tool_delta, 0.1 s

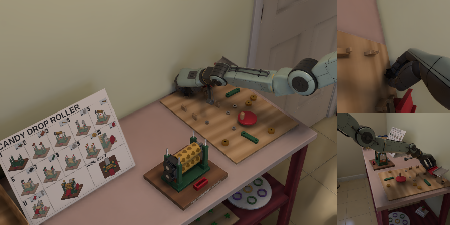R 79 1327 1670, 4 84 54, -95 -14 28, 18, tips 18 36 148, 27 74 150, 5 73 150, -16 69 145. Base. Camera 1358, 0 66 75, 100 0 0

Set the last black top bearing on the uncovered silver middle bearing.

R506493495500500500485t502508498i500494498m500498499r500499500
